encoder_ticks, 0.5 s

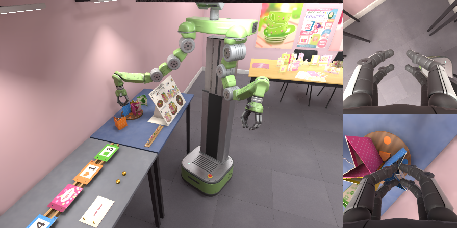R joints 41 40 4 55 137 124 130, 500 -562 112, -1 0 -100, 83 -56 -1, 0, tips 18 -10 146, 18 6 146, -18 7 146, -18 -10 145. L joints 62 -27 53 104 139 152 147, 319 462 234, 41 5 -91, -13 -98 -11, 25, tips 18 21 147, 18 -20 146, -18 -20 146, -18 20 146. Torso joints 832. Base. Camera 1331 814 952, -61 -59 -53, -68 74 -4
2512,2501,2093,2676,3603,3454,3531,0,18,-10,146,18,6,146,-18,7,146,-18,-10,145,2755,1744,2650,3231,3626,3776,3725,25,18,21,147,18,-20,146,-18,-20,146,-18,20,146,832,0,0,2048

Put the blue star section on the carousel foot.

2511,2519,2088,2659,3608,3446,3537,24,18,-23,146,18,19,147,-18,19,146,-18,-24,146,2756,1744,2650,3231,3626,3776,3725,25,18,21,147,18,-20,147,-18,-20,147,-18,20,147,832,0,0,2048
